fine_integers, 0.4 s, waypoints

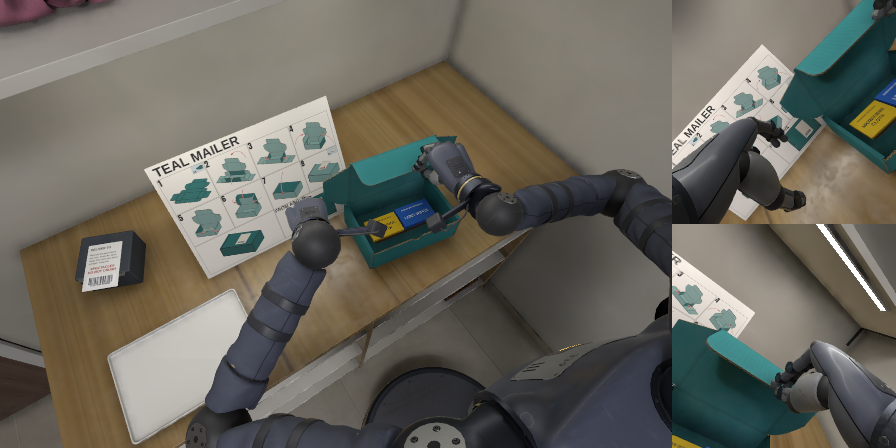R 547 -50 231, 59 0 -81, 81 0 59, 0, tips 15 43 124, 25 48 125, 6 51 124, -10 41 62, -21 40 56. L 515 201 178, 9 -2 -100, -97 20 -9, 73, tips 15 -2 125, 24 -90 125, 6 -90 125, -10 -40 66, -21 -39 59. Base. Camera 145 311 870, 47 -19 -86, -39 -92 -1
54659,-5036,23058,18612,18640,6054,0,1495,4268,12375,2480,4834,12513,589,5054,12416,-1024,4102,6217,-2131,3994,5636,51501,20059,17810,-19426,23878,-1097,7304,1510,-229,12466,2384,-9032,12533,637,-9034,12530,-966,-4018,6625,-2146,-3932,5925,0,0,0

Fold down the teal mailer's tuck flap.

55713,-5034,19674,17726,17740,7215,0,1593,5065,12075,2275,4619,12408,588,4744,12305,-971,4099,6277,-2112,3945,5699,51631,20064,17725,-19433,23882,-1082,7262,1513,-235,12468,2377,-9010,12523,632,-9025,12524,-968,-4021,6641,-2124,-3926,5841,-7,1,-3
